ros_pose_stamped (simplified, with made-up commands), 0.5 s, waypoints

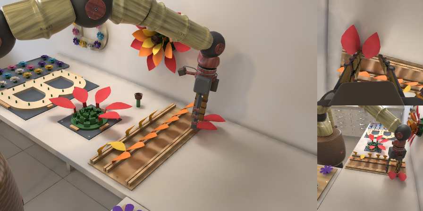R 787 -169 56, -6 2 -100, -86 -51 4, 57. Base. Camera 53 -737 647, 59 62 -51, 74 -66 6
pose: {position: {x: 0.7873, y: -0.1688, z: 0.0559}, orientation: {x: 0.870, y: -0.492, z: -0.032, w: 0.007}}
gripper: {position: 0.0574}
base: {forward: 0.0000, left: 0.0000, turn_left: 0.000}

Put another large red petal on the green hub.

pose: {position: {x: 0.7871, y: -0.1723, z: 0.0481}, orientation: {x: 0.870, y: -0.493, z: -0.031, w: 0.007}}
base: {forward: 0.0002, left: 0.0001, turn_left: 0.000}
